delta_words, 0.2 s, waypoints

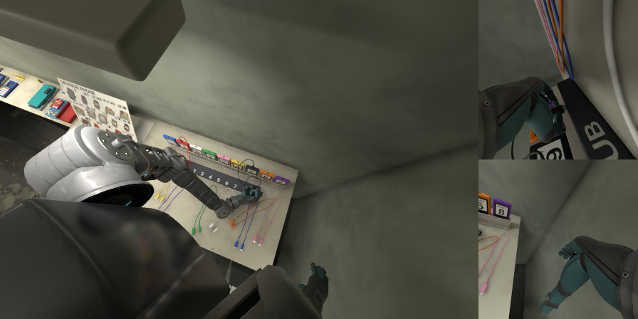R 231 713 -212, -1 100 -1, 80 1 60, 96, tips 15 -12 123, 21 106 124, 4 106 125, -13 107 122. L 88 915 153, 42 25 87, -90 1 43, 3, tips 18 -34 106, 19 -59 109, 7 -45 63, -10 -43 56. Base. Camera 970, 0 95 31, 100 0 0

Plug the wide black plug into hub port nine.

R left 1 L left 3 down 5 away 1 tipnear 1 close 3t503479488i504522483m500500501r500500500 B500500500
